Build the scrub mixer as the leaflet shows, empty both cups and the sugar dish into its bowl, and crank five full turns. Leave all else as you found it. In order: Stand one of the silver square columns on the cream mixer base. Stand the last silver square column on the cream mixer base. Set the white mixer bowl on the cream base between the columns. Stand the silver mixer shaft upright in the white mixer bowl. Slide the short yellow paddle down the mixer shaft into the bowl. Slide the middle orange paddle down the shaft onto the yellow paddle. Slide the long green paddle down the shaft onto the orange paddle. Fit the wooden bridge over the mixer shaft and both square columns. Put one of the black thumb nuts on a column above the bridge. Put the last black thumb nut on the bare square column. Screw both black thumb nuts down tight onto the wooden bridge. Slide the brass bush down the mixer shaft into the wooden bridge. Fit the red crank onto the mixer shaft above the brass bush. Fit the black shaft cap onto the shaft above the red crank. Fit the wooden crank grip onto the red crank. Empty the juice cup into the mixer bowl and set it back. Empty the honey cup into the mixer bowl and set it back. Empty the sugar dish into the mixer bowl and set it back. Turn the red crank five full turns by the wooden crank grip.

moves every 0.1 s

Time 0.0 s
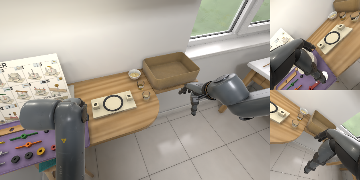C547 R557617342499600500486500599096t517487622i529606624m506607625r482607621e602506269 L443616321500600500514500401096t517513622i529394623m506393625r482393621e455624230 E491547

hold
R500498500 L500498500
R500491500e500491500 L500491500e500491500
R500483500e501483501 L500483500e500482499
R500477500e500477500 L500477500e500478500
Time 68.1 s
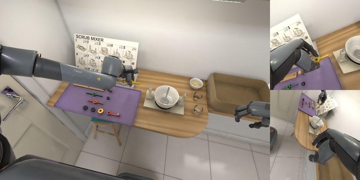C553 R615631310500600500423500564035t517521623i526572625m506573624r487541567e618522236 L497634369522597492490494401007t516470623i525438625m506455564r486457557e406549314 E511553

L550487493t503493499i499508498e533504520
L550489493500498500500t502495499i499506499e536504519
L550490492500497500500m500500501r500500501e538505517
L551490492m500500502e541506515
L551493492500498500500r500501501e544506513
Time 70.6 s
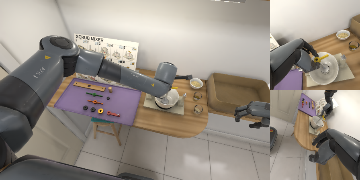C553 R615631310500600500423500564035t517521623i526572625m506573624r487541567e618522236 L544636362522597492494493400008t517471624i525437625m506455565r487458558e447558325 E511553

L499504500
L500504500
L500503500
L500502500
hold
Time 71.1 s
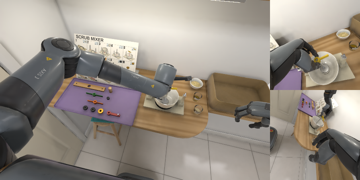C553 R615631310500600500423500564035t517521623i526572625m506573624r487541567e618522236 L544637362522597492494493400008t517471624i525438625m506455565r487458558e447560325 E511553

hold
hold
L500506500
L500514500
L500522500
L499527500e506514497
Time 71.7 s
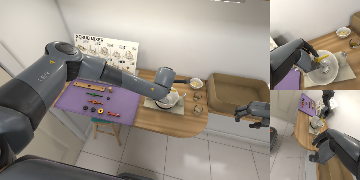C553 R615631310500600500423500564035t517521623i526572625m506573624r487541567e618522236 L544643362522597492494493400008t517471624i525438625m506455565r487458558e448563324 E511553

L499530499e507515496
L500530500e507517495
L500530499e507518494
L500528499e507516494
L500523500t500495498
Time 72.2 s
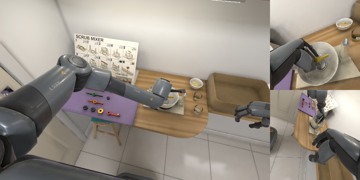C553 R615631310500600500423500564035t517521623i526572625m506573624r487541567e618522236 L544659362522597492494493400008t517471624i525438625m506455566r487458558e452572322 E511553

L499518500
L499511500
L500507500
hold
L500500500500501500500
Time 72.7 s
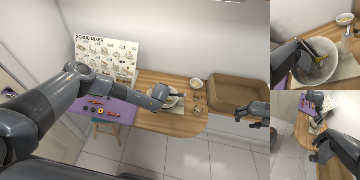C553 R615631310500600500423500564035t517521623i526572625m506573624r487541567e618522236 L544666362522597492494493400008t516471623i525438625m506455566r487458558e454576320 E511553

hold
hold
hold
Lt501496500i500504499
Lt500499500i500501500
Lt500501500i500499500
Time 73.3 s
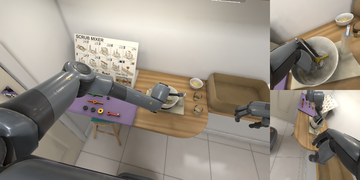C553 R615631310500600500423500564035t517521623i526572625m506573624r487541567e618522236 L544665362522597492494493400009t516471623i525437625m506455566r487458558e453576320 E511553

Li500499500
Lt500502500i500498500
Lt500502500i500497500
Lt500503500
Lt500502500i500497500m500501503r500501503
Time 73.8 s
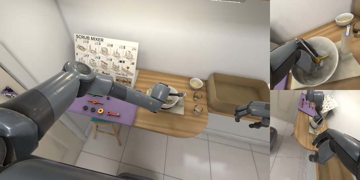C553 R615631310500600500423500564035t517521623i526572625m506573624r487541567e618522236 L544665362522597492494493400013t515474623i525434625m506455566r487458558e453576320 E511553

Lt501500500m500500505r500501505
Lt501500500m500501507r500501506
L500498500t501502501i500498500m500500506r500501505
L500489500
L500477500r500500502
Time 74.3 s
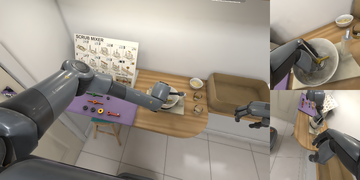C553 R615631310500600500423500564035t517521623i526572625m506573624r487541567e618522236 L544662362522597492494493400016t516476624i526431625m506456574r487460566e453575320 E511553

L500463500m500500501e492477509
L499453500e489471510
L500448500e488468509
L498449500499499501500t500501500i500499500e489469507
L486457500499498501500e482472505
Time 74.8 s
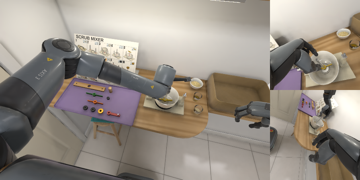C553 R615631310500600500423500564035t517521623i526572625m506573624r487541567e618522236 L543636362522597492494493400017t516477624i526430625m506456575r487460566e447560325 E511553

L472468499500496500500
L459485499500494500500
L450499500500493500500
L447507500500493500500e459496491
L447509499500493500500e461495489
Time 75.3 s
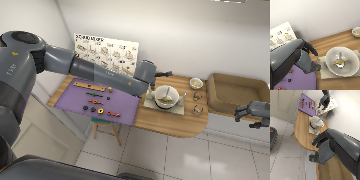C553 R615631310500600500423500564035t517521623i526572625m506573624r487541567e619522236 L519632362523597496506494400018t516478624i526430625m506456575r487460566e427554323 E511553

L449512499500493500500e463497487
L450516498500493501500
L451516499500494501500
L450517499500494500500
L449517499500493500500e470499481
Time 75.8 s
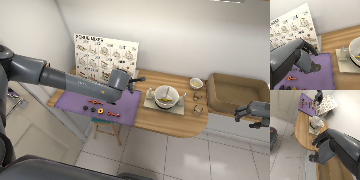C553 R615631310500600500423500564035t517521623i526572625m506573624r487541567e618522236 L491641362523597499518495402018t516478624i526430625m506456575r487460566e408554315 E511553

L450517499500493500500e473497481
L451516499501493500500e475498480
L451516498501493500500
L450516499500493500500
L450517500500493501500
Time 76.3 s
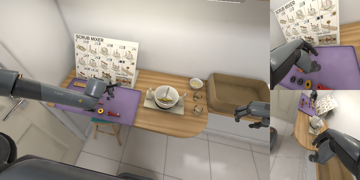C553 R615631310500600500423500564035t517521623i526572625m506573624r487541567e618522236 L464650362523597503531496405018t516478624i526430625m506456575r487460566e394553303 E511553

L450517499501493500500
L450516499501493500500e485496482
L450516499500493500500e489495486
L454516500500494500500
L469516499500496500500
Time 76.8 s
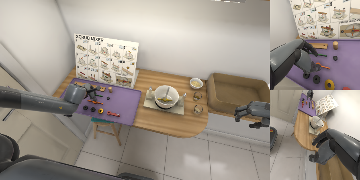C553 R615631310500600500423500564035t517521623i526572625m506573624r487541567e618522236 L440658362522597506542496409018t516478624i526430625m506456575r487460566e386552294 E511553

L484514499
L495508500
hold
hold
hold
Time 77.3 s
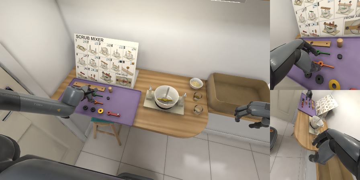C553 R615631310500600500423500564035t517521623i526572625m506573624r487541567e618522236 L436662362522597507543496410018t516478624i526430625m506456575r487460566e386553293 E511553

L501508499
L502516499
L501519500
L501518500
L500514499500500501500
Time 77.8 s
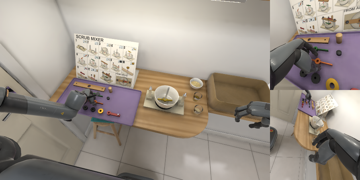C553 R615631309500600500423500564035t517521623i526572625m506573624r487541567e618522236 L436670361522597506544496410018t516478624i526430625m506456575r487460566e387559295 E511553

L500509500
L500504500
hold
hold
Lt500495500i499505500
Lt500493500i499507500
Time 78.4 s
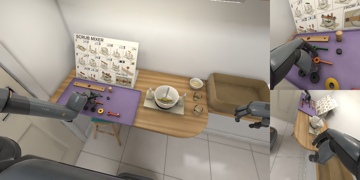C553 R615631310500600500423500564035t517521623i526572625m506573624r487541567e618522236 L436671362521598507544497410015t516475624i525432626m506456575r487460566e388561295 E511553

Li499507499
Lt500494499i499507499
Lt500497500
Lt501494499i500505499
Lt502490497i499509497m500500497r500500497
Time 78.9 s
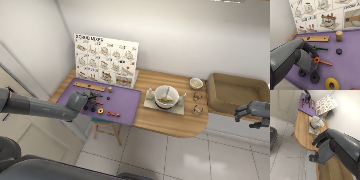C553 R615631310500600500423500564035t517521623i526572625m506573624r487541567e618522236 L436671362521598507544497410007t516471624i525438625m506456575r487460566e388561295 E511553

Lt502486495i499513495
Lt502487496m500500497r500500497
Lt503486496i499514495m500500497r500500497
Lm500500497r500500497
Lm500500497r500500497
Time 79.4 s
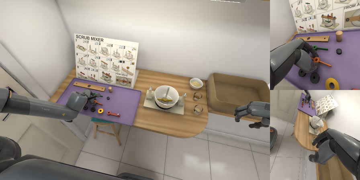C553 R615631310500600500423500564035t517521623i526572625m506573624r487541567e618522236 L436671362521598507544497410006t515470623i525439625m506456570r487460562e388561295 E511553

hold
L500498500m500500497r500499497
L502489500
L507479500500502500500e498484501
L522474500500508500500m500500497r500499498
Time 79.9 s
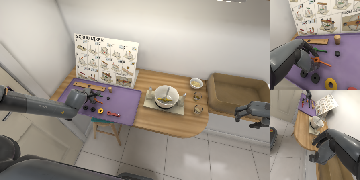C553 R615631310500600500423500564035t517521623i526572625m506573624r487541567e619522236 L438667362521598506542497409006t515470623i525439625m506456566r487459558e388557295 E511553

L537473501500513500500
L545476502500515500500
L547479502499516500500
L548480502499517500500e512494515
L548479502499517500500e514492517
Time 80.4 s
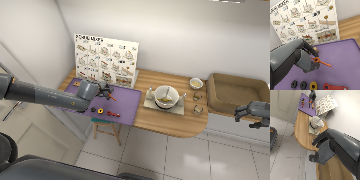C553 R615631310500600500423500564035t517521623i526572625m506573624r487541567e618523236 L464653362522598499512496401006t515470623i525439625m506456564r487458556e391553301 E511553

L548479501499517500500e515492517
L547479501500517499500e517492518
L547479501500517499500
L547479501499517500500
L548479502499517500500
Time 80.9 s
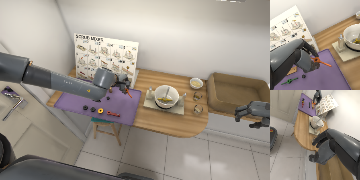C553 R615631310500600500423500564035t517521623i526572625m506573624r487541567e619522236 L490641362520597491480495402006t515470623i525439625m506456564r487458556e401548310 E511553

L548480502500516500500t505486497m500499500r500499500
L548481502500516500500e529486519
L549482502499517499500e535485519
L549484502499518499500e539484518
L550487502500518500500
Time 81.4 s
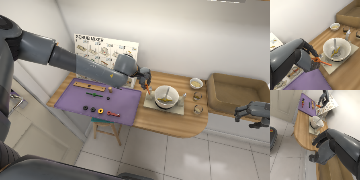C553 R615631310500600500423500564035t517521623i526572625m506573624r487541567e618523236 L517632362517597484449495414007t516470624i525438625m506455563r486457556e419542321 E511553

L550490502500518500500
L550492501500517500500
L548493501500516500500e555480506
L544495502500516500500e559478501
L532500502500511500500e540492499
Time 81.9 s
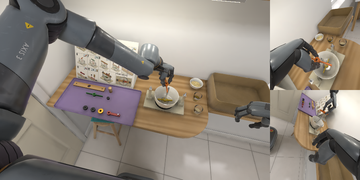C553 R615631309500600500423500564035t517521623i526572625m506573624r487541567e618522236 L542629363512597480425495434007t516470624i525438625m506455564r486457556e448531325 E511553

L516507500500505500500e517508501
L503509500e504511502
Le500505501
hold
hold
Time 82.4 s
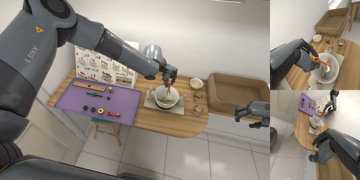C553 R615631309500600500423500564035t517521623i526572625m506573624r487541567e619522236 L545631363511597479424495436007t516470624i525438625m506455564r486457556e453534325 E511553

hold
hold
L500500500500501500500
L500501500
L501501499501502500500
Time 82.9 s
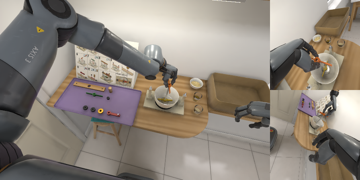C553 R615631310500600500423500564035t517521623i526572625m506573624r487541567e619522236 L545631363511597479423495436007t516470624i525438625m506455564r486457556e453534325 E511553

L502501498502503500500
L502502498502504499500
L502504498502503499500
L501504499501502500500
L500505500
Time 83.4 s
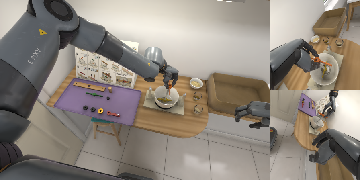C553 R615631310500600500423500564035t517521623i526572625m506573624r487541567e618522236 L546633362510598481420497441007t516470624i525438625m506455564r486457556e453535325 E511553

L500505500
L500506500
L500505500
L500505500
L500505499
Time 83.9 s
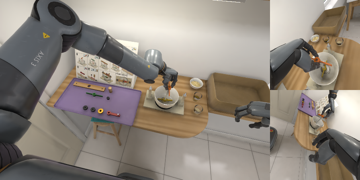C553 R615631310500600500423500564035t517521623i526572625m506573624r487541567e618522236 L546636362510598481420497441007t516470624i525438625m506455564r486457556e453538326 E511553

L500504499
L500503500
hold
hold
hold
L500506500
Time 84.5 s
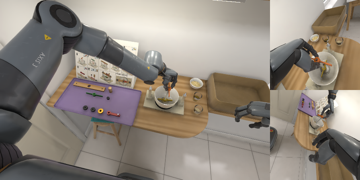C553 R615631310500600500423500564035t517521623i526572625m506573624r487541567e618522236 L546637362510598481420497440007t516470624i525438625m506455564r486457556e453539326 E511553

L501513500
L501519499
L500524499
L499527500
L499527500
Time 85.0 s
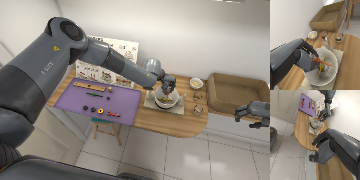C553 R615631310500600500423500564035t517521623i526572625m506573624r487541567e618522236 L546648362510598481420497440007t516470624i525438625m506455564r486457556e454549326 E511553

L500526500
L500524500
L500520500
L500514500
L500509500
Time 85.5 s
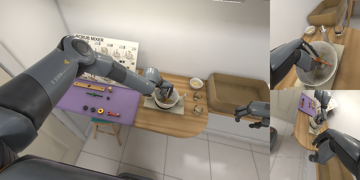C553 R615631310500600500423500564035t517521623i526572625m506573624r487541567e618522236 L546660362510598481420497440007t516470624i525438625m506455564r486457556e456559325 E511553

L500506500
hold
hold
hold
hold
Lt502493498i500507498
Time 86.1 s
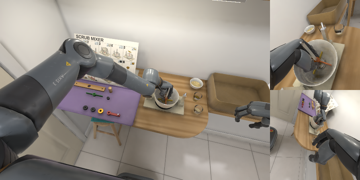C553 R615631310500600500423500564035t517521623i526572625m506573624r487541567e618522236 L546661362510598481420497440007t516470624i525438625m506455564r486457556e457560324 E511553

Lt499500500i500501500
Lt500501500i500499500
Lt500501500i500498500
Lt501502500i500498500
Lt501502500i500497500
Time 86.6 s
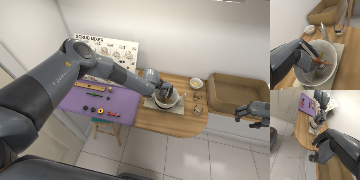C553 R615631310500600500423500564035t517521623i526572625m506573624r487541567e618522236 L546661362510598481420497440011t516473624i525436625m506455564r486457556e457560324 E511553

Lt501503500
Lm500501503r500501502
Lt500501500i500499500m500500506r500501505
Lm500500506r500501505
L500494500t500502500i500497500m500500506r500501505
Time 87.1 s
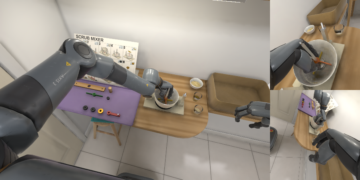C553 R615631310500600500423500564035t517521623i526572625m506573624r487541567e618522236 L546661362510598481420497440014t516475624i525433625m506456569r487458561e457560324 E511553

L500483500m500500505r500501505e498484503
L500469500m500500504r500501504
L500456500r500501503
L499448500
L499446500m500500501e498447498
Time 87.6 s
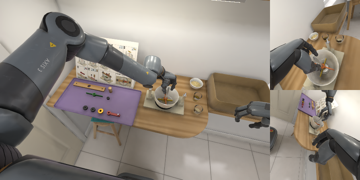C553 R615631310500600500423500564035t517521623i526572625m506573624r487541567e618522236 L546640362511598482420497440017t516477624i526431625m506456574r487460566e453545326 E511553

L488455501499499500500t500501500i500499500
L470471503499497500500
L455488504499495500500i500499500
L448500506499495500500
L446508506499495500500
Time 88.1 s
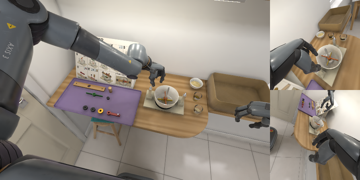C553 R615631310500600500423500564035t517521623i526572625m506573624r487541567e619522236 L526630365512598482424497435018t516478624i526430625m506456575r487460566e437532324 E511553

L447511505500495500500
L449512505500495500500
L449514505499495500500
L449515505499495500500e470505488
L449516506500495500500e474503488
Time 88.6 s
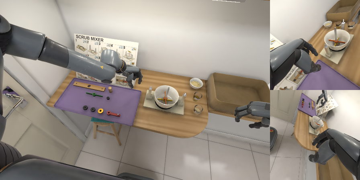C553 R615631310500600500423500564035t517521623i526572625m506573624r487541567e618522236 L498637368514598483431497428018t516478624i526430625m506456575r487460566e416537319 E511553

L449517506500494500500e475505487
L449518506499494500500e477505487
L450517506499495500500
L450516506500495500500
L450517506500495500500
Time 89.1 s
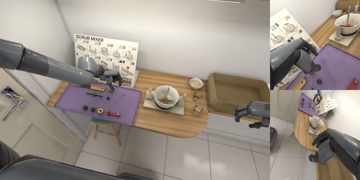C553 R615631310500600500423500564035t517521623i526572625m506573624r487541567e618522236 L470647372516597484439497421018t516478624i526430625m506456575r487460566e404539312 E511553

L450517505500495500500
L449516507500495500500
L449517506499494500500
L450516507500494500500
L450517506500495501500e493511495
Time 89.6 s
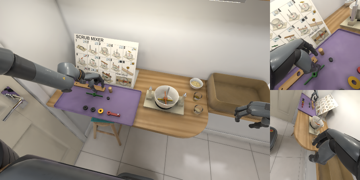C553 R615631310500600500423500564035t517521623i526572625m506573624r487541567e618522236 L442656376518597486447497415018t516478624i526430625m506456575r487460566e401540310 E511553

L458517504500496501500e493516496
L475515503500497500500e494516496
L490511502e495513497
hold
hold
